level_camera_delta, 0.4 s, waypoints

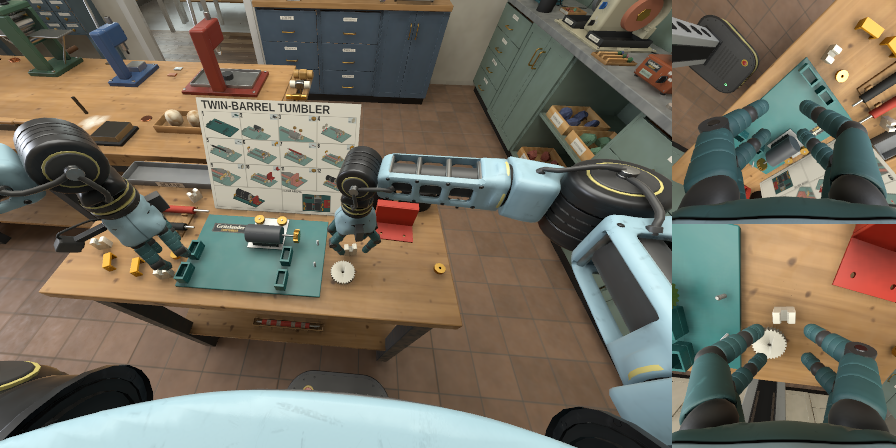R 40 499 302, 0 100 0, 99 0 10, 40, tips 19 -28 131, 19 28 131, -19 28 131, -19 -28 131. L -314 404 229, 0 100 0, -68 0 73, 31, tips 18 24 131, 19 -24 132, -19 -23 131, -19 23 131. Base. Camera 580, 0 81 58, 100 0 0

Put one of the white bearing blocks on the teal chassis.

R501549499500500500501t500500500i500500500m500500500r500500500 L500500500500500500499r500500500 B500500500
